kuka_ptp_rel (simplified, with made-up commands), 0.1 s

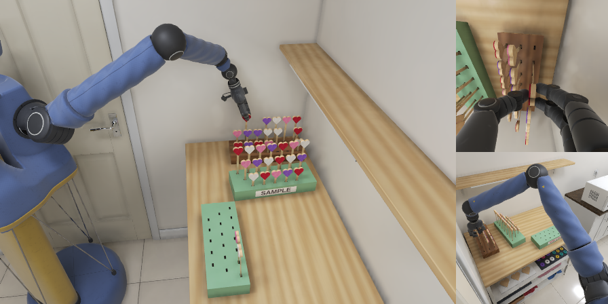R joints -37 136 11 89 -53 15 88, 813 -723 229, 18 -29 -94, 84 54 0, 7, tips 0 -15 177, 15 14 178, -15 15 178. Torso joints 697. Base. Camera -531 -1324 1119, 70 37 -61, 47 -88 0

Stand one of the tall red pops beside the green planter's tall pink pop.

PTP_REL {A1 0.56, A2 -0.56, A3 1.38, A4 -0.36, A5 -2.03, A6 0.09, A7 -1.03}
GRIP(0.0)
